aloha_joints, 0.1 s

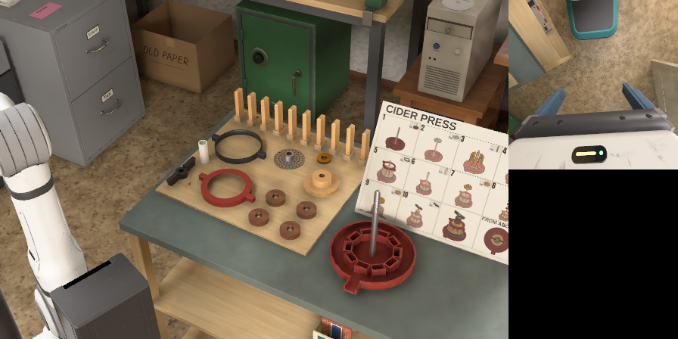R joints 5 -6 125 0 61 -5, 399 -31 267, 0 0 -100, 0 100 0, 110. Torso joints 447. Base. Camera -876 221 1303, 61 -45 -65, -62 -78 -5
[0.093, -0.097, 2.182, 0.003, 1.056, -0.094, 1.00, 0.447, 0.000, 0.000, 0.000]

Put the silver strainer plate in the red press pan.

[0.096, -0.091, 2.178, 0.003, 1.056, -0.097, 1.00, 0.447, 0.011, -0.002, -0.103]
